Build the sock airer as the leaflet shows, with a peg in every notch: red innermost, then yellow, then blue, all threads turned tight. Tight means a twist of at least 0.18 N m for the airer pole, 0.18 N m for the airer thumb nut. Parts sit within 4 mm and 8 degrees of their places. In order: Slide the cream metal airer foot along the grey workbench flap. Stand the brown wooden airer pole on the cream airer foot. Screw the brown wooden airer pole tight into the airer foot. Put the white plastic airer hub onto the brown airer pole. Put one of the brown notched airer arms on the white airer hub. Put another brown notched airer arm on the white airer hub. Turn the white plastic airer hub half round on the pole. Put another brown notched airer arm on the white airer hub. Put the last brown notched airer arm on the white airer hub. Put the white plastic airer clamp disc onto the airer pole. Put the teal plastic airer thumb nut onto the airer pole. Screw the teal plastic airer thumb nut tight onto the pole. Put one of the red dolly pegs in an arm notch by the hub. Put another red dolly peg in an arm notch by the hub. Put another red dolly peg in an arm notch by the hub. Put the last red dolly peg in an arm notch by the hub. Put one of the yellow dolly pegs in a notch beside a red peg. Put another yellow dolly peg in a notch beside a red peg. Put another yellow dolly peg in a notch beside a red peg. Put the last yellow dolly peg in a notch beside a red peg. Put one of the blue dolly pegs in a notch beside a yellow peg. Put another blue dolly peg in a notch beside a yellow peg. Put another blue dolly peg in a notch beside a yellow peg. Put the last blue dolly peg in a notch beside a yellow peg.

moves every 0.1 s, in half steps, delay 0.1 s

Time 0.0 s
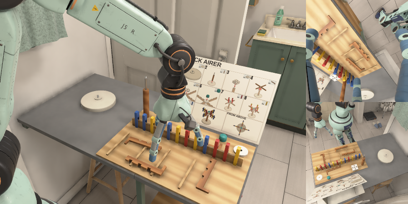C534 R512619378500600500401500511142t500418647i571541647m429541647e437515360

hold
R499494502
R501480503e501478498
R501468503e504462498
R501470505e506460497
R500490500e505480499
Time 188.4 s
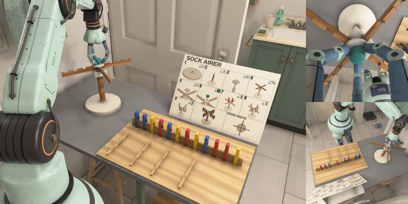C534 R435620514500600501561501420036t500474646i524512647m479514646e431538429

hold
hold
R500494500
R500472500500498500500
R504454498500496500500
R513450489500490500500
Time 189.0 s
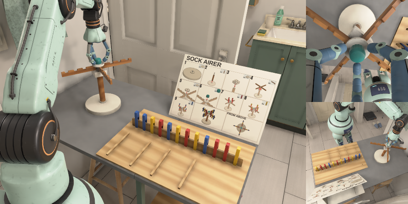C534 R435618515500600501561501421044t500470646i526515647m474515647e431537429

R527460477500484500500t500504500i496497500m505497500
R546488460499478502500
R563516447499474502500t500504500i496497500m505497500
R580540433500470500500t500504500i495498500m504497500
R590554425500468500500t500504500i496498500
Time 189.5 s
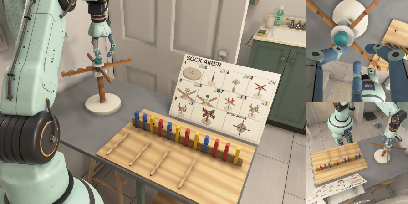C534 R445612507499600501573501432035t500474646i523513647m479513647e435530422

R588558424498468499500t500501500i498499499m502499499
R591560423498468499500t500506498i492495496m509495496
R592560421500470500500t500501500i499499499m502499499
R591558423500470500500t500505499i494497498m506496498
R591558423500470500500t500508497i490495496m509495496
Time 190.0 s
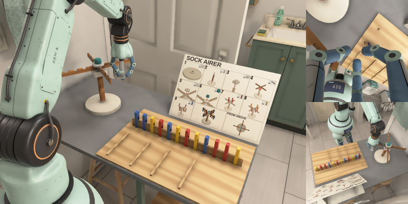C534 R469628486499600500590501456021t500479645i516509644m485508645e445524413

R591560423501468498500t500499501i503502502m496502502
R591560423499468497500
R588558424499470497500
R585558425499472497500
R577550436499474497500
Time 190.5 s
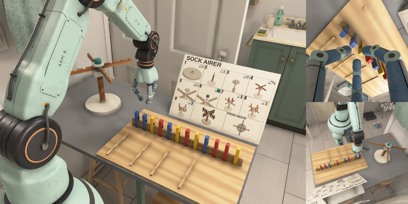C534 R495644465499600500599501484025t500479646i517510646m483510646e458526409

R559538451498480499500
R533522471500488500500
R514510487
hold
R500500500
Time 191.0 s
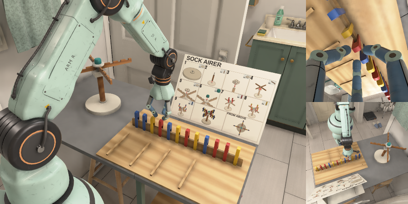C534 R508653454499600501600501499027t500479647i518511647m482510647e466529408

hold
hold
R500506500
R502514501
R502526501501500498500
R501532503t500505500i496497500m505498500
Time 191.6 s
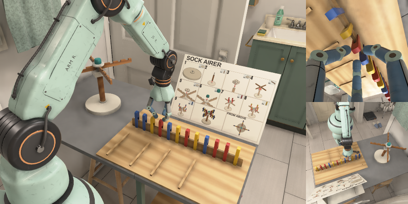C534 R508655454500600500600500499027t500479647i518511647m482510647e467530408

R501526503
R502516501t500505500i496497500m505497500
R500508500t500505500i495498500m505497500
Rt500505500i495498500m505497500
Rt500505500i495498500m505497500
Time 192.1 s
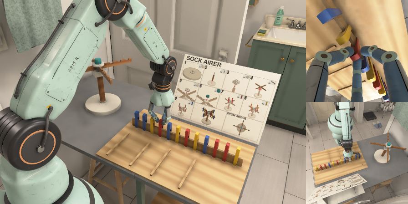C534 R508660454500600501600500499014t500485647i513508647m487508647e468533411

Rt500499500i495497500m500499499
Ri497498500
Rt500506497i495497497m508494496
Rt500512495i492495494m514492493
Rm513493494
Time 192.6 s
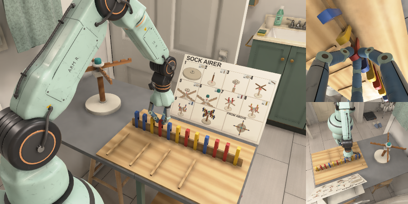C534 R508660454500600501600500499009t500486647i509505647m489507647e468533411

R500498500m511492494
R500488500t500509496
R500474500m509490494
R500454500
R499436502500502500500
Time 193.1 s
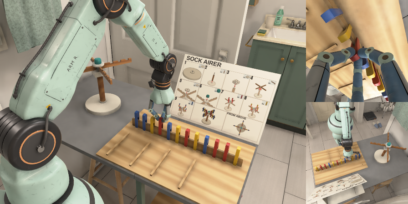C534 R508656454500600501600500499008t500487647i509505646m490508647e468531409

R492424507499508502500
R483418513499512502500
R470418524499514502500t500511495i491495495m511489493
R455424534499516502500t500512494i490494494m512488492
R440430544498518503500t500513494m513487491
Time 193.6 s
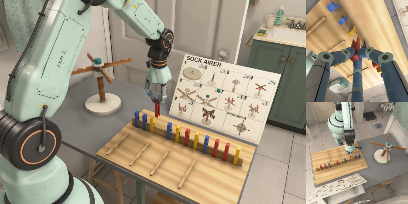C534 R503635458500600501599500490007t500487647i508505645m490508647e460522403

R428434556498520503500
R415438567498520503500t500512494
R405440572498520503500
R402442573498522503500
R401442575498522503500
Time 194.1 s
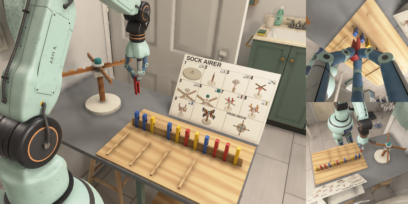C534 R481617474497600499596502471007t500487647i508505645m490507647e448519403

R400442576499522502500
R400444576499522502500m512486491
R403454576498520503500
R409470570498518503500
R429494554499512502500
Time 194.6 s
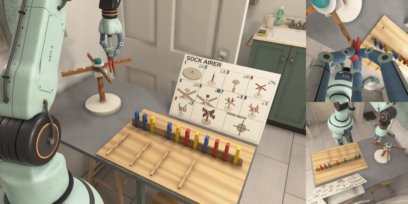C534 R453603495496600498588503453007t500487647i508505645m490507647e439522411

R454512536
R478512517t500513493i492495495
hold
R500500500
hold
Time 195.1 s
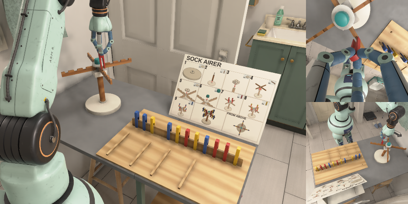C534 R444604501495600497586503449007t500487647i508505645m490507647e435527418

hold
R500502500
R501506498499500502500
R501510498498500503500i493496496m512486491
R500516500496500502500
R500520500
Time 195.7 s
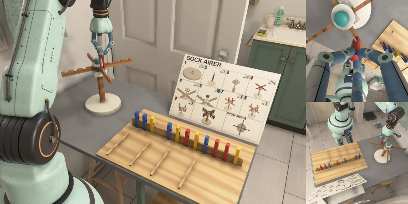C534 R444606501494600497586504449007t500487647i508505645m489507647e436527418

R500526500
R500534500
R500542500
R500546500
R500544500
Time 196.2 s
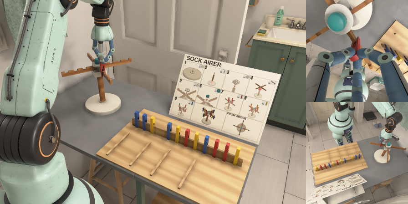C534 R445615501494600496586503449007t500487647i508505645m489507647e436529420

R500532500
R500520500t499513493i494496497m512485491
R500508500
hold
hold
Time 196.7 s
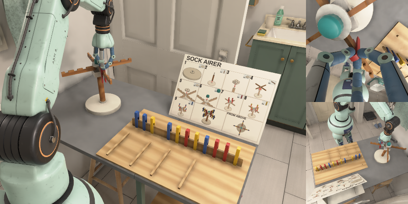C534 R445621501494600496586503449007t500487647i508505646m489507647e436531422

R500502500t499510496i496497498m510491494
Rt500503499i499499500m503497499
R500492500t500499500i501501500m499501500
R502480501t500497500i503502500m497501500
R505462499500498500500t500495499i505503499m495502499
R513454494502494501500t500491499i509505500m492504499
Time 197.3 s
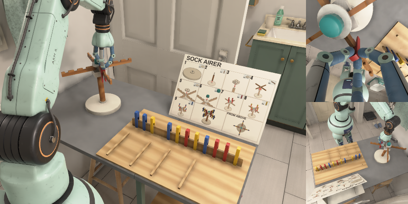C534 R445619501494600496586503449011t500485647i509506646m488508648e436530422

R537476473502482501500t500494499m494503499
R565506452502468501500t500497500
R584528438504456500500i503501501m499500500
R594542430504452500500t500501500
R600548424504448500500
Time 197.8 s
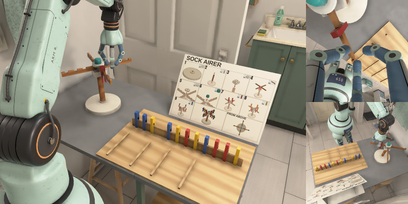C534 R458616492494600497595505470027t500478646i518510646m481511646e441525415

R599546425505448499500
R599548425505448499500
R599548425504448498500
R600548426504448498500
R599548425502448497500
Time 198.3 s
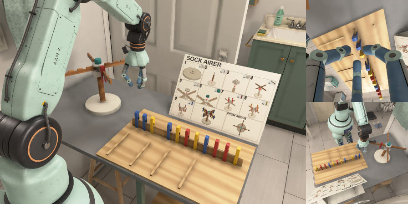C534 R485629472495600499598505518027t500479646i519510647m481511647e452522407

R599548425502448497500
R598548427502448497500
R599548425503448495500
R599548425501448494500
R595546428500450496500
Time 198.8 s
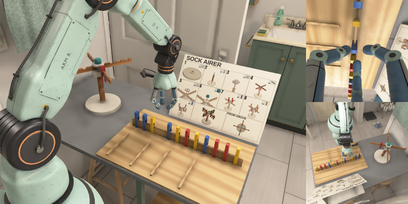C534 R512643452497600501578502562027t500479646i519510647m481511647e466526403

R588542436500454496500
R564530454500466496500
R540520470499478497500
R517510487
R504502498498498499500
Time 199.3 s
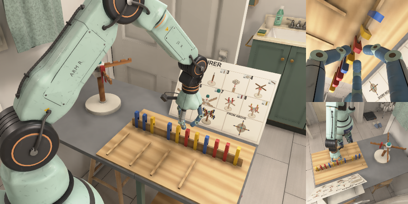C534 R532652437500600501551499586027t500479646i519510647m481511647e478532400

hold
hold
R500508500
R500516500
R500526500
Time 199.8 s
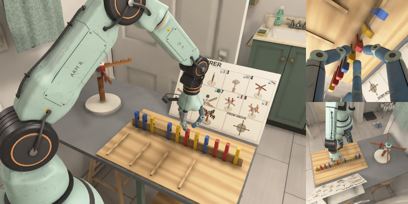C534 R533653437500600500550500586027t500479646i519510647m481511647e479532400

R499530502t500504500i495498500m504497500
R499528502500498500500
R502518501t500504500i495498500m504497500
Rt500504500i495497500m505498500
R500502500t500504500i495497500m505498500
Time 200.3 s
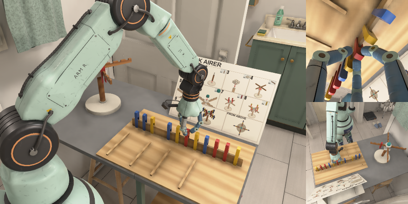C534 R533660437500600500550500587019t500482646i514509647m485509647e481536402

Rt500504500i495497500m505498500
Rt500504500i499500499m500500499
Rt500504500m500500499
Rt500501500i495497498m505497498
Rt500504497i489494495m511494495
